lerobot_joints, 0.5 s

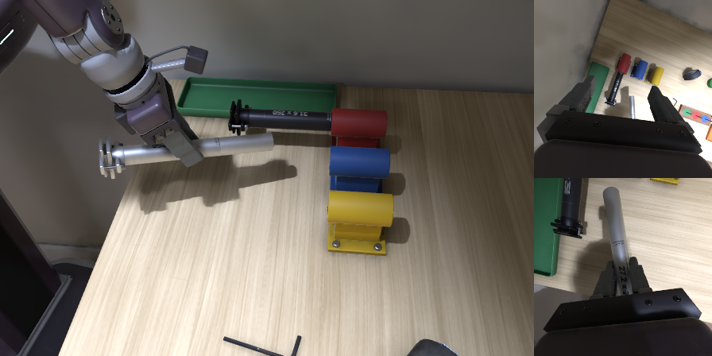R joints -40 13 66 78 -68 5 -103, 393 66 915, 33 17 -93, 50 -86 1, 26. L joints -3 16 -1 114 -23 28 -140, 510 205 1168, 44 16 -88, 32 -95 0, 94. Torso joints 784. Camera 651 -389 1407, -20 64 -74, 97 26 -4
{"right_j1.pos": -39.8, "right_j2.pos": 13.1, "right_j3.pos": 65.8, "right_j4.pos": 78.0, "right_j5.pos": -68.0, "right_j6.pos": 4.6, "right_j7.pos": -103.4, "right_grip.pos": 28, "left_j1.pos": -3.1, "left_j2.pos": 15.6, "left_j3.pos": -1.3, "left_j4.pos": 113.7, "left_j5.pos": -22.7, "left_j6.pos": 27.7, "left_j7.pos": -140.2, "left_grip.pos": 100, "t1.pos": 784.0}

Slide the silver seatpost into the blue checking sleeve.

{"right_j1.pos": -42.9, "right_j2.pos": 38.4, "right_j3.pos": 41.1, "right_j4.pos": 73.5, "right_j5.pos": -49.6, "right_j6.pos": 13.9, "right_j7.pos": -101.4, "right_grip.pos": 0, "left_j1.pos": -3.1, "left_j2.pos": 15.5, "left_j3.pos": -1.3, "left_j4.pos": 113.8, "left_j5.pos": -22.6, "left_j6.pos": 27.7, "left_j7.pos": -140.2, "left_grip.pos": 100, "t1.pos": 784.1}
